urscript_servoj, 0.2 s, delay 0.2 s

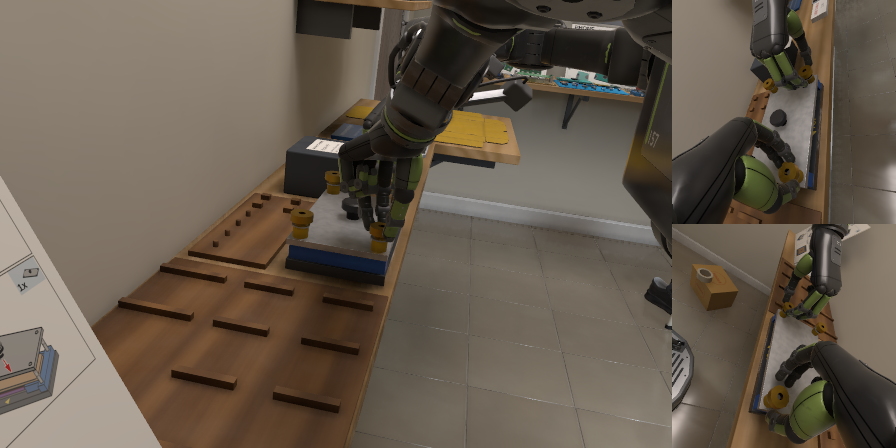R joints 85 62 -87 120 101 -55 -21, 389 -144 73, -1 1 -100, 25 97 0, 36, tips 15 21 124, 24 72 126, 6 72 126, -10 41 63, -22 40 58. L joints 114 38 -118 126 73 -37 41, 389 36 76, 0 0 -100, -55 83 0, 19, tips 15 -29 124, 24 -61 125, 6 -63 125, -10 -43 56, -22 -42 51. Torso joints 342. Base. Camera 330 717 327, 15 -92 -35, -98 -20 10
servoj([1.4904, 1.0757, -1.5151, 2.0974, 1.7558, -0.9641, -0.3625]) # right
rq_move(160) # right
set_thumb([0.015, 0.021, 0.124]) # right
set_index([0.024, 0.072, 0.126]) # right
set_middle([0.006, 0.072, 0.126]) # right
set_ring([-0.010, 0.041, 0.063]) # right
set_little([-0.022, 0.040, 0.058]) # right
servoj([1.9815, 0.6615, -2.0649, 2.1933, 1.2730, -0.6515, 0.7182]) # left
rq_move(206) # left
set_thumb([0.015, -0.029, 0.124]) # left
set_index([0.024, -0.061, 0.125]) # left
set_middle([0.006, -0.063, 0.125]) # left
set_ring([-0.010, -0.043, 0.056]) # left
set_little([-0.022, -0.042, 0.051]) # left
set_torso([0.342])
set_base([0.000, 0.000, 0.0000])

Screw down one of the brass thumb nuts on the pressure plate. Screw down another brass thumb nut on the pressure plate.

servoj([1.4901, 1.0755, -1.5148, 2.0963, 1.7572, -0.9650, -0.3649]) # right
set_index([0.024, 0.072, 0.125]) # right
set_ring([-0.010, 0.041, 0.065]) # right
set_little([-0.021, 0.040, 0.059]) # right
servoj([1.9819, 0.6625, -2.0710, 2.1813, 1.3133, -0.6309, 0.6488]) # left
rq_move(246) # left
set_thumb([0.017, -0.044, 0.120]) # left
set_index([0.022, -0.055, 0.123]) # left
set_middle([0.006, -0.055, 0.122]) # left
set_ring([-0.011, -0.043, 0.056]) # left
set_little([-0.021, -0.041, 0.051]) # left
set_base([0.000, 0.000, -0.0003])
